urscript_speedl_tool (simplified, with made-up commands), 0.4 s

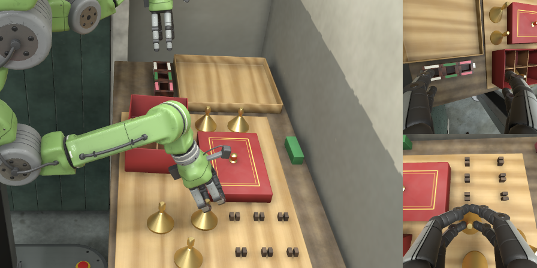R 125 900 925, 48 87 5, 10 0 -99, 0, tips 19 -6 145, 18 5 145, -18 13 146, -18 -14 146. L -24 803 1478, 17 95 -27, -3 -27 -96, 126, tips 18 74 147, 18 -74 147, -18 -74 147, -18 74 147. Base. Camera 1762, 7 61 79, 99 -11 0

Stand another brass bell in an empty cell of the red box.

right: speedl(in_tool([0.013, -0.002, -0.028, 0.00, 0.00, -0.05]), a=5)
right: rq_move(255)
right: set_thumb([0.000, -0.021, 0.009])
right: set_index([0.000, 0.024, 0.014])
right: set_middle([0.000, 0.024, 0.012])
right: set_ring([0.000, -0.022, 0.012])
left: speedl(in_tool([0.000, 0.000, 0.000, 0.00, 0.00, 0.00]), a=5)
left: rq_move(0)
left: set_thumb([0.000, 0.000, 0.000])
left: set_index([0.000, 0.000, 0.000])
left: set_middle([0.000, 0.000, 0.000])
left: set_ring([0.000, 0.000, 0.000])
set_base([0.000, 0.000, 0.000])
